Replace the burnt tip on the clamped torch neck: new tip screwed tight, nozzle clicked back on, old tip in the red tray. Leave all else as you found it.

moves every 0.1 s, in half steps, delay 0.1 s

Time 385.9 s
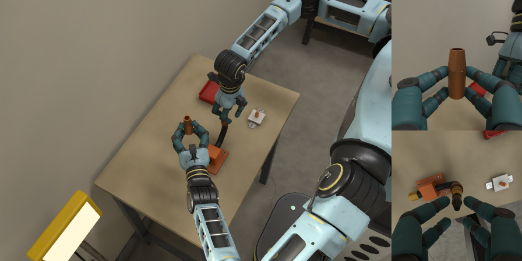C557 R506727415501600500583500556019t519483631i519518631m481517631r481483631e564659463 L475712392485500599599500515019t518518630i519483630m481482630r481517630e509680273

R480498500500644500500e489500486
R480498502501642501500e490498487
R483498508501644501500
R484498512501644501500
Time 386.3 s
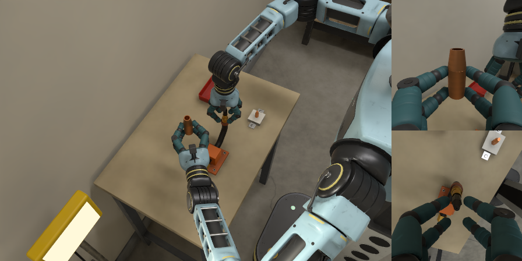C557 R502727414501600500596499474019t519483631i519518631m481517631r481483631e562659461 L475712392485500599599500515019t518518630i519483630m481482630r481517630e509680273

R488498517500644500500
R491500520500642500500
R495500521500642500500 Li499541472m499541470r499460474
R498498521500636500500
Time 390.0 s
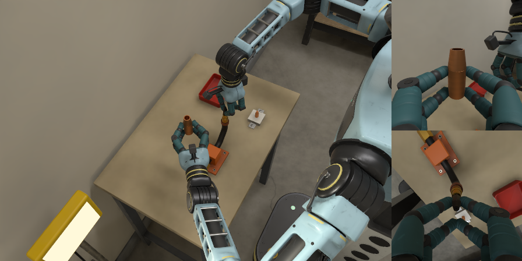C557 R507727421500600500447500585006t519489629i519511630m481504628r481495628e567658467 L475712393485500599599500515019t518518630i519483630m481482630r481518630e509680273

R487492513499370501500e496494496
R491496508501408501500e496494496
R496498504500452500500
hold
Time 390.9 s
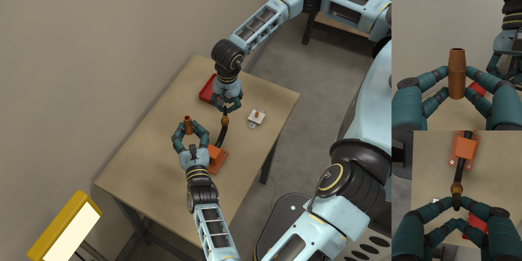C557 R505725423500600500405500530006t519489629i519511630m481504628r481495628e567656466 L475712392485500599599500515019t518518630i519483630m481482630r481518630e509680273

R504452527503500506500
R502452554505500511500t500525486i499461471
R501468588508500517500
R500490609510500521500
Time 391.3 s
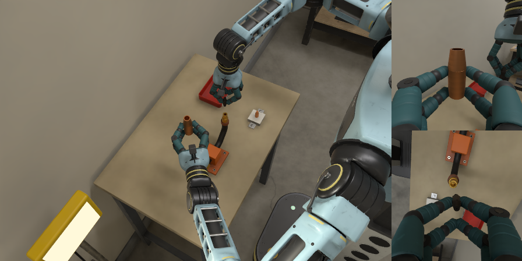C557 R504718428496600502405496530006t519489629i519511630m481504628r481495628e569653469 L475712392485500599599500515019t518518630i519483630m481482630r481518630e509680273

R498518619511500523500
R498540616511500523500
R498560610511500520500
R498574602511500520500i499462471m500469476
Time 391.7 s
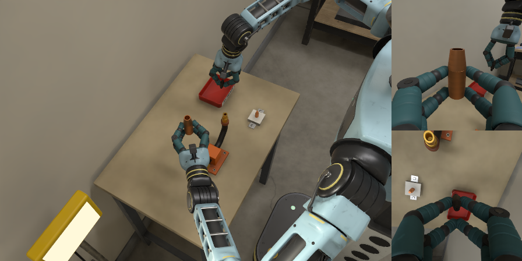C557 R503722448483598507406482529006t519489629i519511630m481504628r481495628e580653477 L475712393485500599599500515019t518518630i519483630m481482630r481518630e509680273

R500586595511500520500
R500590589510500519500 Li499540472m499541470r499460473
R501590585510500519500
R501586579508500517500i499462471
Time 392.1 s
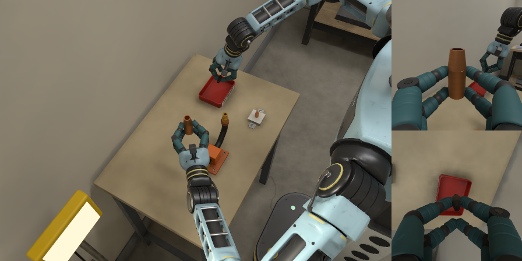C557 R503736465473595513409470528006t519489629i519511630m481504628r481495628e587660480 L475712393485500599599500515019t518518630i519483630m481482630r481518630e509680273

R503572564505500514500i499462471r500531477
R502552545505500511500i499462471
R502530526t500524486i499462471
Ri499462471
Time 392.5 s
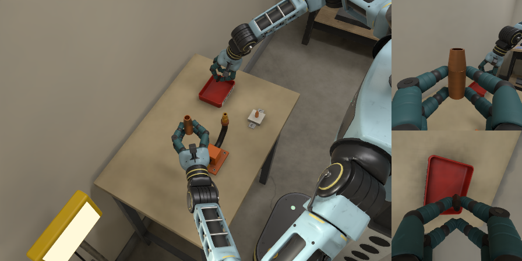C557 R502748476466593516411462527006t519489629i519511630m481504628r481495628e590665481 L475712393485500599599500515019t518518630i519483630m481482630r481518630e509680273

Ri498462471
Ri498462470
Ri498461470r500531476
Ri498461470
Ri498461470m500469475
Ri498461470
R500498497i498461470
Rt501525486i498461470
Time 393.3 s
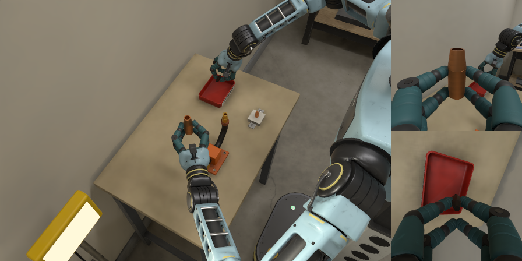C557 R502749476465592517412461526006t518489629i519510630m481504628r481495628e590666481 L475712393485500599599500515019t518518630i519483630m481482630r481518630e509680273

Ri498461470
Ri498461470
Ri498461470
Ri498461470
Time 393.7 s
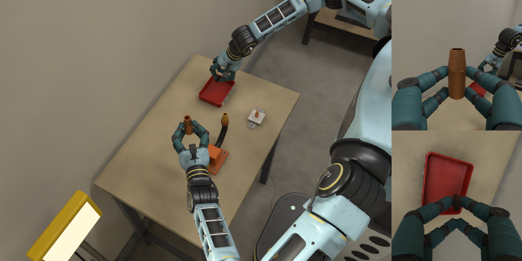C557 R502749476465592517412461526006t519489629i519510630m481504628r481495628e590666481 L475712393485500599599500515019t518518630i519483630m481482630r481518630e509680273

Ri498461470
R500506500i498462471m500469476
R497516500i498462471
R490534501t499524487i498462471
R484552504i498462471r500531477
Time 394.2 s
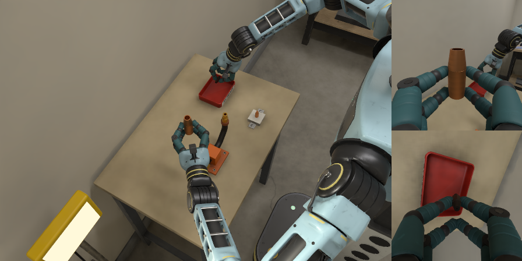C557 R501750476465592517412461526006t519489629i519511630m481504628r481495628e590667481 L475712393485500599599500515019t518518630i519483630m481482630r481518630e509680273

R480562505i498462471
R481560507i498462471
R484548507t501524487i498462471
R489536505i498462471
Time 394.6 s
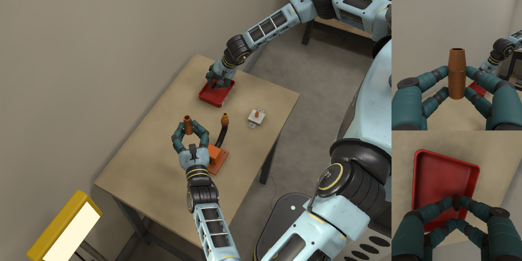C557 R498761477465592517411462527006t518489629i519511630m481504628r481495628e585672477 L475712393485500599599500515019t518518630i519483630m481482630r481518630e509680273

R493522504i498462471
R499512501i498462471
Ri498462471
Ri498462471
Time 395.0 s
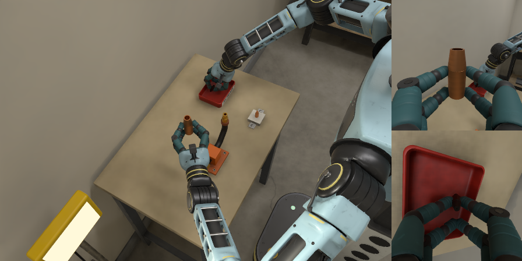C557 R496765478465592517412462526006t519489629i519510630m481504628r481495628e582675475 L475712393485500599599500515019t518518630i519483630m481482630r481518630e509680273

Ri498462471
Ri498462471 Lt501475489i499540472m499541470r499460473
Rt500519491i498469480m500475483r500524484 Li499540472m499541470r499460473
Rt500507498i499488495m500491496r500509496 Li499540472m499541470r499460473
Rt500499500i500501500m500501500r500499500
Rt500497500i500503500m500503500r500497500
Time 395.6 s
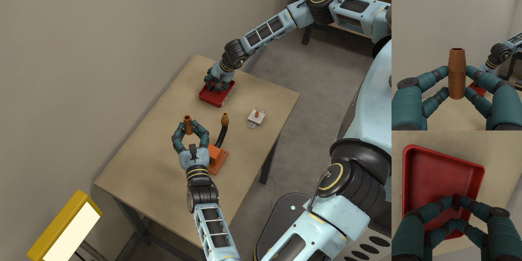C557 R496765478465592517412461526006t519488630i519511630m481505628r481495628e582675475 L475712393485500599599500515019t519518630i519483630m481483630r481518630e509680273

Rt500495500i500505500m500505500r500495500
Rt500493500i500507500m500510501r500491501
Rt500493501m500510502r500490502
Rt499497501m500509502r500491502
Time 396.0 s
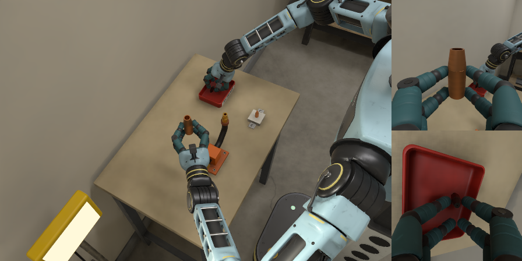C557 R496765478465592517412461526016t519483630i519516631m481510629r481490628e582675475 L475712393485500599599500515019t519518630i519483630m481483630r481518630e509680273

R503496500
R504482499m500504501
R507460496r500498501
R514428492
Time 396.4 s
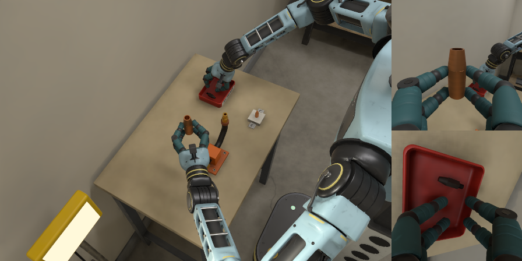C557 R496764478465592517412461526024t518480631i519520631m481518631r481481630e582675475 L475712393485500599599500515019t519518630i519483630m481483630r481518630e509680273

R527406485499498496500e528444529
R550412463496492487500
R573436440493484479500
R592466422491480473500
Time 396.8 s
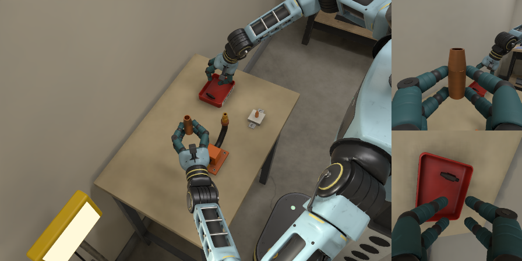C557 R500751475466593516411463525024t518480631i519520631m481520631r481480631e587667480 L475712393485500599599500515019t519518630i519483630m481483630r481518630e509680273

R601486414489476469500
R605496410489476466500
R605500410489474466500
R601506411489474466500
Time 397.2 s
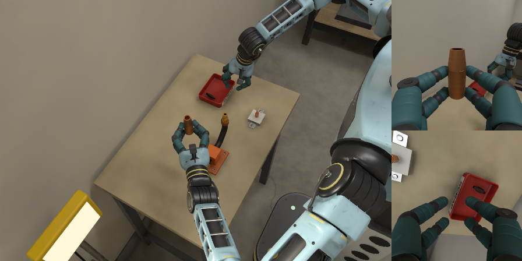C557 R516746461480598508403479515024t518480631i519520631m481520631r481480631e593663483 L475712393485500599599500515019t519518630i519483630m481483630r481518630e509680273

R593516418489476469500
R570528438493484476500
R544536463496490484500
R522530482497496491500
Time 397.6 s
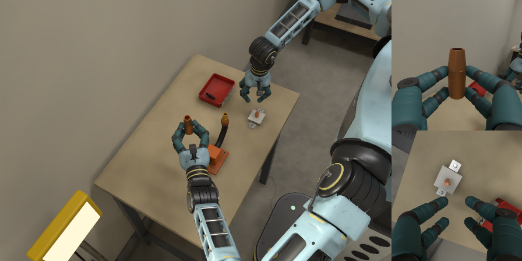C557 R532749447496600501400496502024t518480631i519520631m481520631r481480631e594663483 L475712393485500599599500515019t519518630i519483630m481483630r481518630e509680273

hold
hold
hold
hold
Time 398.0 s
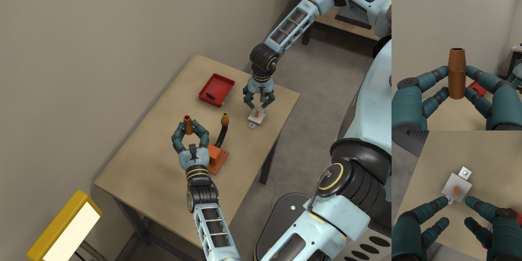C557 R534753445500600500400500500024t518480631i519520631m481520631r481480631e593665482 L475712393485500599599500515019t519518630i519483630m481483630r481518630e509680273

R503514500500502500500
R503532500500504500500
R503550500500504500500
R503556500500504500500e485522490
R503552500e485520490
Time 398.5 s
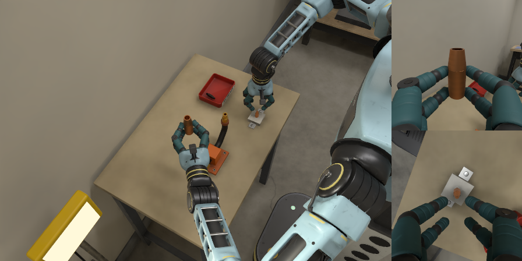C557 R535757445501600500400501502024t518480631i519520631m481520631r481480631e592667482 L475712393485500599599500515019t519518630i519483630m481483630r481518630e509680273

R503542500
R503526500
R503512500
hold
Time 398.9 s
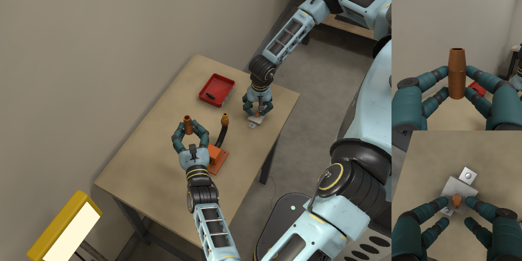C557 R535765445501600500400501503024t518480631i519520631m481520631r481480631e590670480 L475712393485500599599500515019t519518630i519483630m481483630r481518630e509680273

hold
hold
Rt500505500i500495500m500495500r500505500
hold
Rr500505500
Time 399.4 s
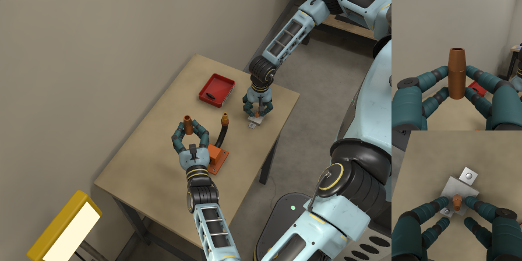C557 R535766445500600500400501503020t518482631i519518631m481518631r481482631e590671480 L475712393485500599599500515019t519518630i519483630m481483630r481518630e509680273

Rt500505500i500495500m500495500r500505500
Rt500505500i500495500m500495500r500505500
Rt500505500m500495500r500505500
Rt500504498i500493497m500493497r500507497
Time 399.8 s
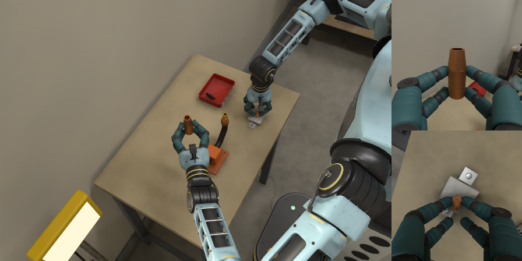C557 R535766445500600500400500503010t518487631i519514631m481512631r481487631e590671480 L475712393485500599599500515019t519518630i519483630m481483630r481518630e509680273

Rt500514493i500478489m500479489r500521489
R503490500t500522487i500466478m500470479r500531479
R501474499t500519489i500470481m500476484r500524484
R497448497t500519490i500469482r500523485
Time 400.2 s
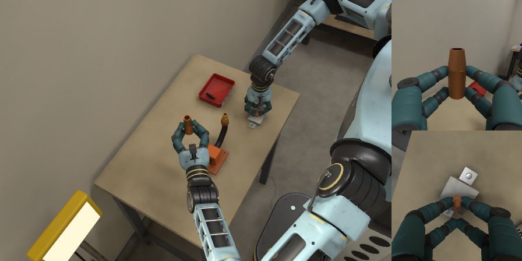C557 R535765445500600500400500503006t518490630i519512630m481505628r481495628e590670480 L475712393485500599599500515019t519518630i519483630m481483630r481518630e509680273

R492424494500502500500t500520490i500468480m500476484r500525484
R482402487t500521489i500466478m500474483r500527482 Lt499475488m500541471
R471392475
R460386467
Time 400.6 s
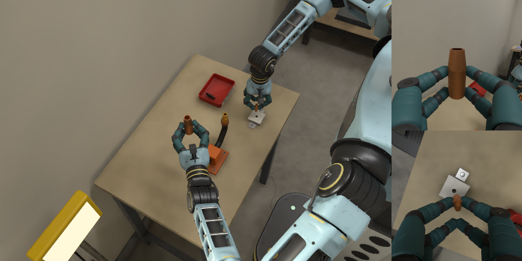C557 R533752444500600500400500503006t518490630i519512630m481505628r481495628e591666482 L475712393485500599599500515019t519518630i519483630m481483630r481518630e509680273

R454384464
R451384461
R450386460i500467479m500475483r500525483e454452478 Le500500500
R443394455e447454471
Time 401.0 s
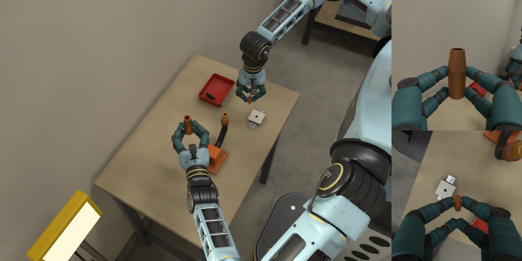C557 R524732438500600500400500504006t518490630i519512630m481505628r481495628e586658480 L475712393485500599599500515019t518518630i519483630m481483630r481518630e509680273

R430408448e430464456
R420438441t501520489e423480446
R415474435e418492435
R429508444e432508441
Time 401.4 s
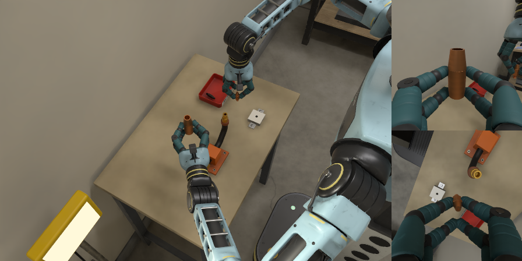C557 R512718429501600500400501504006t518490630i519512630m481505628r481495628e575652474 L475712393485500599599500515019t518518630i519483630m481483630r481518630e509680273

R454530464
R480534483
hold
hold
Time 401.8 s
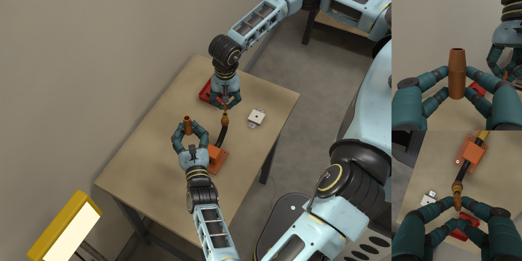C557 R503722423501600500400501504006t519490630i519512630m481505628r481495628e566653466 L475712392485500599599500515019t518518630i519483630m481483630r481518630e509680273

hold
hold
hold
hold
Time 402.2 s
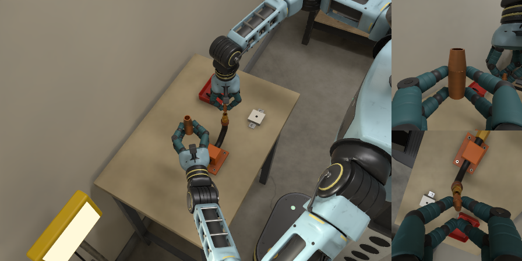C557 R504722423501600500400501504006t519490630i519512630m481505628r481495628e566654466 L475712392485500599599500515019t518518630i519483630m481483630r481518630e509680273

hold
R504500504
hold
hold
hold
